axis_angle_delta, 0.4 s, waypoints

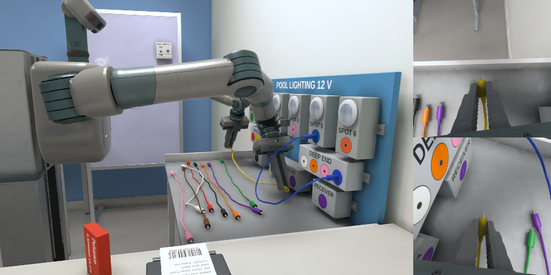R 699 -161 60, 7 -50 -86, -99 -14 0, 14. L 659 356 95, -6 50 -86, 99 11 0, 14. Base. Camera 259 -982 388, 21 96 -18, 98 -21 0

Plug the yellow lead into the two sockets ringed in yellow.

right position: -0.6 0.0 0.3; gripper: 0.0
left gripper: 0.0
base: 0.0 0.0 0.0
